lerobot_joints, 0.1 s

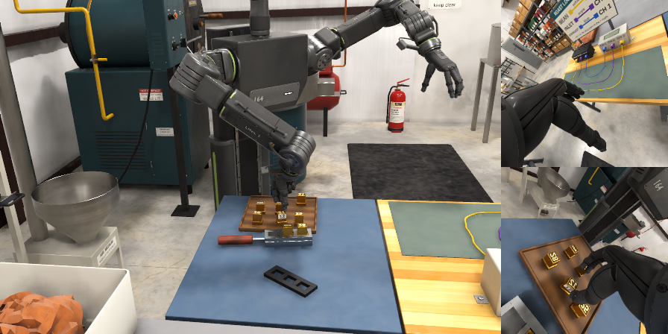R joints 101 36 -131 86 136 -78 -131, 436 -207 65, 0 0 -100, -94 33 0, 42, tips 13 12 104, 20 67 105, 6 67 105, -8 33 55, -18 33 50. L joints -26 117 32 117 86 -55 49, 502 306 289, 0 0 -100, -100 0 0, 81, tips 13 10 103, 18 -89 104, 3 -89 105, -11 -90 102, -24 -88 86. Torso joints 709. Base. Camera 1324 -850 598, -79 49 -37, 54 84 -4
{"right_j1.pos": 100.8, "right_j2.pos": 36.4, "right_j3.pos": -131.4, "right_j4.pos": 86.4, "right_j5.pos": 136.0, "right_j6.pos": -77.6, "right_j7.pos": -131.3, "right_grip.pos": 52, "right_thumb_x.pos": 12.8, "right_thumb_y.pos": 12.3, "right_thumb_z.pos": 104.4, "right_index_x.pos": 20.0, "right_index_y.pos": 66.7, "right_index_z.pos": 105.4, "right_middle_x.pos": 5.7, "right_middle_y.pos": 66.8, "right_middle_z.pos": 105.4, "right_ring_x.pos": -8.1, "right_ring_y.pos": 33.5, "right_ring_z.pos": 55.3, "right_little_x.pos": -17.6, "right_little_y.pos": 32.8, "right_little_z.pos": 49.9, "left_j1.pos": -25.7, "left_j2.pos": 116.8, "left_j3.pos": 31.7, "left_j4.pos": 116.9, "left_j5.pos": 85.7, "left_j6.pos": -54.8, "left_j7.pos": 48.9, "left_grip.pos": 100, "left_thumb_x.pos": 12.6, "left_thumb_y.pos": 10.3, "left_thumb_z.pos": 103.3, "left_index_x.pos": 17.8, "left_index_y.pos": -89.0, "left_index_z.pos": 104.3, "left_middle_x.pos": 3.3, "left_middle_y.pos": -89.5, "left_middle_z.pos": 105.3, "left_ring_x.pos": -10.6, "left_ring_y.pos": -90.1, "left_ring_z.pos": 102.1, "left_little_x.pos": -23.7, "left_little_y.pos": -87.9, "left_little_z.pos": 85.8, "t1.pos": 709.3, "forward.pos": 0.0, "left.pos": 0.0, "turn_left.pos": 0.0}

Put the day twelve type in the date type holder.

{"right_j1.pos": 99.8, "right_j2.pos": 36.3, "right_j3.pos": -132.3, "right_j4.pos": 85.5, "right_j5.pos": 137.0, "right_j6.pos": -75.5, "right_j7.pos": -130.6, "right_grip.pos": 41, "right_thumb_x.pos": 12.8, "right_thumb_y.pos": 17.3, "right_thumb_z.pos": 104.4, "right_index_x.pos": 20.0, "right_index_y.pos": 61.7, "right_index_z.pos": 105.4, "right_middle_x.pos": 5.7, "right_middle_y.pos": 61.8, "right_middle_z.pos": 105.4, "right_ring_x.pos": -8.1, "right_ring_y.pos": 33.6, "right_ring_z.pos": 54.4, "right_little_x.pos": -17.8, "right_little_y.pos": 33.2, "right_little_z.pos": 49.3, "left_j1.pos": -25.9, "left_j2.pos": 116.7, "left_j3.pos": 31.5, "left_j4.pos": 117.0, "left_j5.pos": 85.3, "left_j6.pos": -54.6, "left_j7.pos": 49.2, "left_grip.pos": 100, "left_thumb_x.pos": 12.6, "left_thumb_y.pos": 10.3, "left_thumb_z.pos": 103.3, "left_index_x.pos": 17.8, "left_index_y.pos": -89.0, "left_index_z.pos": 104.3, "left_middle_x.pos": 3.3, "left_middle_y.pos": -89.5, "left_middle_z.pos": 105.3, "left_ring_x.pos": -10.6, "left_ring_y.pos": -90.1, "left_ring_z.pos": 102.1, "left_little_x.pos": -23.7, "left_little_y.pos": -87.9, "left_little_z.pos": 85.8, "t1.pos": 711.6, "forward.pos": 0.0, "left.pos": 0.0, "turn_left.pos": 0.0}
